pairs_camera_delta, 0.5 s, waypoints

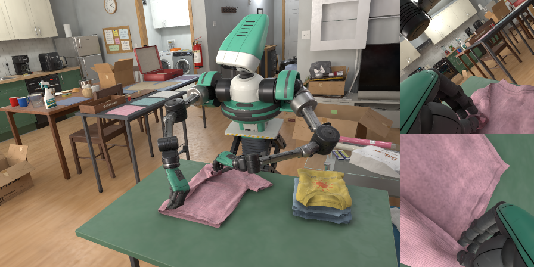R -99 256 1057, -37 87 32, 76 48 -44, 0, tips 14 40 124, 22 55 126, 4 54 125, -13 55 122, -29 56 110. L 99 155 1258, -27 63 72, 54 72 -43, 1, tips 15 -40 124, 21 -55 126, 4 -55 125, -13 -53 121, -29 -56 110. Base. Camera 628, -9 -94 -34

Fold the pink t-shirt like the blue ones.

R: position x=+3 y=+0 z=-2 rotation rx=-0.2 ry=+0.2 rz=-0.5 grip=+23 thumb thumb_x=+1 thumb_y=-12 thumb_z=+0 index index_x=-1 index_y=+12 index_z=-1 middle middle_x=+1 middle_y=+13 middle_z=+0 ring ring_x=+1 ring_y=+11 ring_z=+0 little little_x=+2 little_y=+12 little_z=-1 | L: position x=+7 y=+2 z=-4 grip=+23 thumb thumb_x=+0 thumb_y=+12 thumb_z=+0 index index_x=+0 index_y=-11 index_z=-1 middle middle_x=+0 middle_y=-11 middle_z=+1 ring ring_x=+1 ring_y=-13 ring_z=+0 little little_x=+0 little_y=-13 little_z=-1 | base forward=+0 left=+0 turn_left=+0.0
